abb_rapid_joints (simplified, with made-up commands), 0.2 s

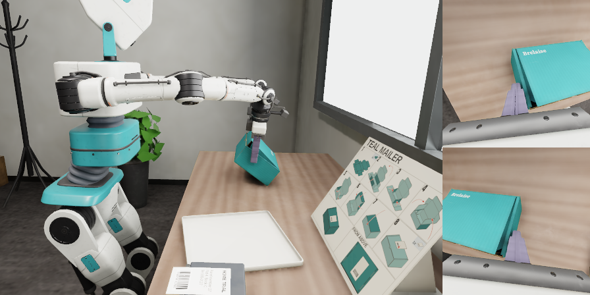R joints 94 -4 -107 39 119 -77 45, 579 41 895, -7 24 -97, -12 -97 -23, 0. L joints 90 29 -94 32 107 -93 -1, 603 319 895, -11 -22 -97, -7 -97 23, 0. Torso joints 338. Base. Camera 449 -1126 1249, 0 97 -26, 100 0 1
T_ROB_R: MoveAbsJ [94.3,-3.9,-107.1,38.7,119.4,-76.8,44.8], v10, fine, tool0;
T_ROB_R: g_MoveTo 0.0;
T_ROB_L: MoveAbsJ [89.7,28.7,-94.4,32.0,106.7,-93.1,-1.1], v10, fine, tool0;
T_ROB_L: g_MoveTo 0.0;
Set_torso [337.5];
Set_base [0.0,0.0,0.0];

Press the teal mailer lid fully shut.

T_ROB_R: MoveAbsJ [98.0,1.5,-111.1,54.7,117.7,-66.9,52.7], v400, fine, tool0;
T_ROB_L: MoveAbsJ [90.0,38.8,-94.8,50.9,106.9,-85.3,5.8], v400, fine, tool0;
T_ROB_L: g_MoveTo 5.0;
Set_base [0.0,0.1,0.0];
